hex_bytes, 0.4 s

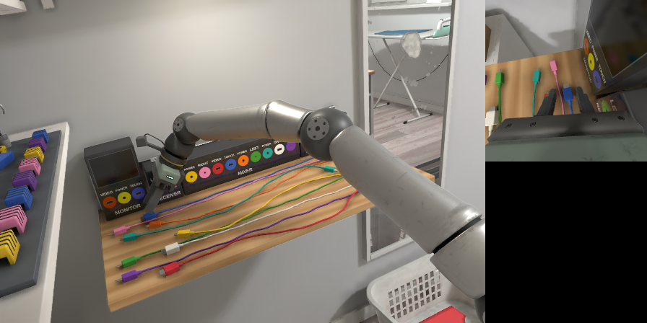R -310 439 812, -61 78 -18, -29 0 96, 39. Base. Camera 482, -6 40 91, 99 15 0

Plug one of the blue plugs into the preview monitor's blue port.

7727E18B08A880072EA5C800800800
